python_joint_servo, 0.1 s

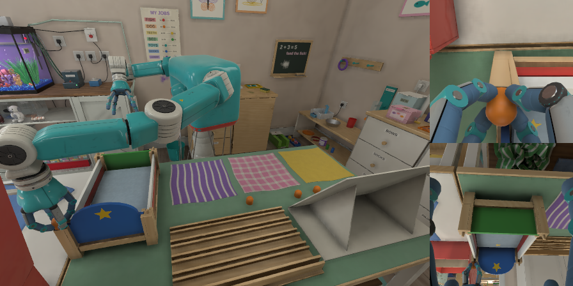R joints 75 39 -52 115 -96 74 140, 396 7 226, 7 55 -83, -62 67 40, 126, tips 0 -73 123, 72 0 123, 0 72 123, -72 0 123. L joints 71 55 -49 39 -104 94 -61, 588 510 135, 1 0 -100, 54 -84 0, 17, tips 0 14 122, 14 0 122, 0 -16 121, -16 0 122. Torso joints 393. Base. Camera 386 953 546, -38 -78 -50, -91 42 3
right.servo_j([1.306, 0.673, -0.911, 2.003, -1.669, 1.288, 2.451])
right.gripper.move(0.126)
right.move_thumb(0.000, -0.073, 0.123)
right.move_index(0.072, 0.000, 0.123)
right.move_middle(0.000, 0.072, 0.123)
right.move_ring(-0.072, 0.000, 0.123)
left.servo_j([1.237, 0.955, -0.862, 0.680, -1.820, 1.634, -1.070])
left.gripper.move(0.017)
left.move_thumb(0.000, 0.014, 0.122)
left.move_index(0.014, 0.000, 0.122)
left.move_middle(0.000, -0.016, 0.121)
left.move_ring(-0.016, 0.000, 0.122)
torso.move(0.393)
base.move(0.000, 0.000, 0.000)

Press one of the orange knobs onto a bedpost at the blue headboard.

right.servo_j([1.306, 0.672, -0.912, 2.001, -1.669, 1.288, 2.450])
left.servo_j([1.233, 0.950, -0.864, 0.674, -1.821, 1.627, -1.072])
left.gripper.move(0.002)
left.move_thumb(0.000, -0.019, 0.093)
left.move_index(-0.030, 0.000, 0.072)
left.move_middle(0.000, 0.027, 0.077)
left.move_ring(0.028, 0.000, 0.077)
